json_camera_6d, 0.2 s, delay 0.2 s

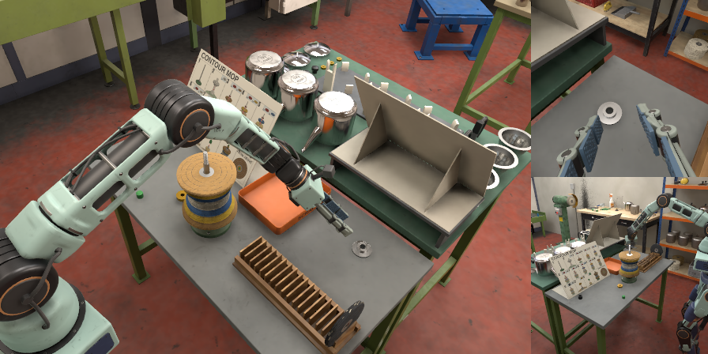R 206 118 1167, 67 61 43, 2 56 -83, 52. Base. Camera 1046, 4 -70 -71
{"arm": {"position": [0.206, 0.118, 1.167], "rotation": [0.742, -0.563, -0.363, 0.019, 0.560, -0.828], "gripper": 0.052}, "base": [0.000, 0.000, 0.000]}

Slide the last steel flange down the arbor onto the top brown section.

{"arm": {"position": [0.272, 0.152, 1.211], "rotation": [0.779, -0.406, -0.478, -0.090, 0.681, -0.727], "gripper": 0.052}, "base": [0.000, 0.000, 0.000]}
